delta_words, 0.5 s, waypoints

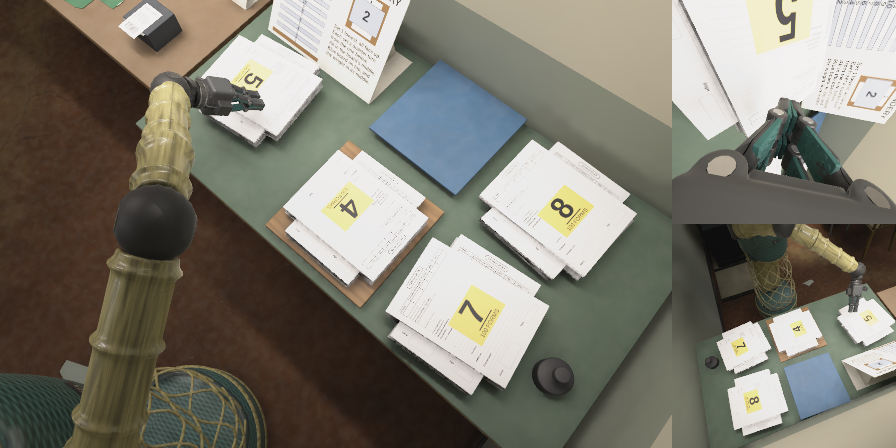R -278 1022 732, 66 67 34, 59 -75 31, 0. Base. Camera 1160, -6 93 35, 100 7 0

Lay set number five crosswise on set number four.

R left 24 down 19 away 50 tipnear 1 ccw 21 tipleft 2 B500500500
